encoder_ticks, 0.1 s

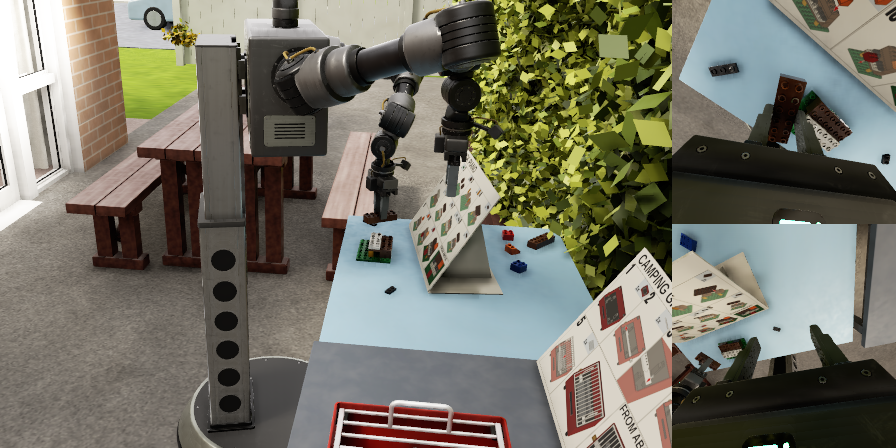R joints 122 46 -119 136 -71 12 12, 394 -300 317, 0 0 -100, -29 -96 0, 70. L joints 83 8 -122 121 -65 -22 33, 337 107 85, 0 1 -100, 23 -97 -1, 31. Torso joints 788. Base. Camera -80 -1591 804, 15 90 -40, 99 -15 3
3432,2575,697,3590,1236,2180,2187,70,2993,2138,656,3423,1313,1793,2423,31,788,0,0,2048

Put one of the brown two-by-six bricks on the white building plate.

3432,2576,697,3589,1236,2179,2186,70,2990,2118,673,3411,1298,1806,2550,0,788,0,0,2048
